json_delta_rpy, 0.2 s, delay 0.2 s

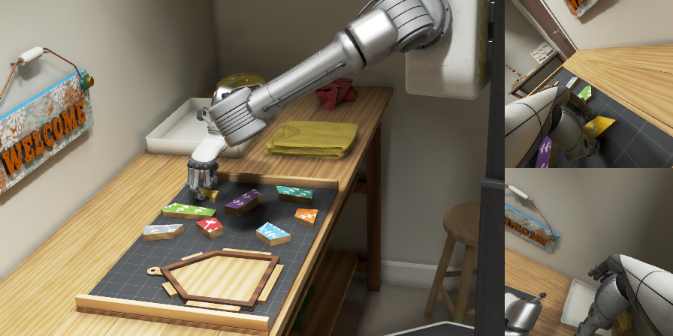R 587 61 500, 0 0 -100, 100 0 0, 104, tips 9 -10 133, 25 112 135, 7 113 135, -11 113 131. L 596 252 31, 0 1 -100, -7 -100 -1, 33, tips 14 -24 134, 26 -73 135, 7 -73 135, -11 -44 71. Camera -434 1804 890, 46 -80 -40, -88 -47 -6

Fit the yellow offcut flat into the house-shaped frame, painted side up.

{"left": {"position": {"x": -0.9, "y": 1.1, "z": 17.1}, "rotation": {"roll": -0.6, "pitch": 0.1, "yaw": -0.5}, "grip": 0.16, "index": {"index_x": 0.3, "index_y": 1.2, "index_z": -0.3}, "ring": {"ring_x": 0.0, "ring_y": -0.1, "ring_z": -2.8}}}
